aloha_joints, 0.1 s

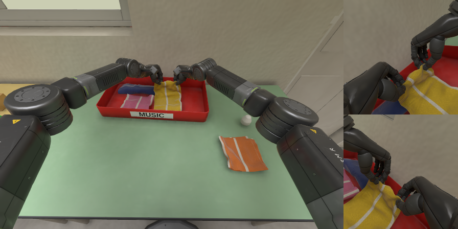R joints 86 13 -79 48 68 -35 24, 759 -27 90, 21 28 -94, 91 28 29, 0, tips 16 42 123, 22 57 125, 4 57 125, -13 51 122, -27 53 109. L joints 94 17 -98 45 101 -27 5, 763 64 91, 19 -29 -94, -89 35 -29, 0, tips 15 -42 122, 20 -57 125, 4 -55 124, -13 -52 121, -27 -53 109. Torso joints 209. Base. Head 0 40. Camera 141 0 515, 68 0 -74, 0 -100 0
[1.644, 0.288, -1.712, 0.793, 1.766, -0.469, 0.091, 0.00, 0.015, -0.042, 0.122, 0.020, -0.057, 0.125, 0.004, -0.055, 0.124, -0.013, -0.052, 0.121, -0.027, -0.053, 0.109, 1.508, 0.232, -1.372, 0.846, 1.191, -0.604, 0.413, 0.00, 0.016, 0.042, 0.123, 0.022, 0.057, 0.125, 0.004, 0.057, 0.125, -0.013, 0.051, 0.122, -0.027, 0.053, 0.109, 0.209, 0.000, 0.000, 0.000, 0.001, 0.698]

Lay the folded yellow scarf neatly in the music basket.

[1.656, 0.327, -1.749, 0.877, 1.722, -0.437, 0.179, 0.00, 0.016, -0.050, 0.119, 0.020, -0.048, 0.122, 0.004, -0.054, 0.124, -0.013, -0.052, 0.121, -0.027, -0.054, 0.109, 1.500, 0.264, -1.381, 0.917, 1.147, -0.610, 0.477, 0.00, 0.016, 0.050, 0.120, 0.021, 0.049, 0.122, 0.004, 0.054, 0.124, -0.013, 0.052, 0.122, -0.027, 0.054, 0.109, 0.209, 0.000, 0.000, 0.000, 0.002, 0.698]
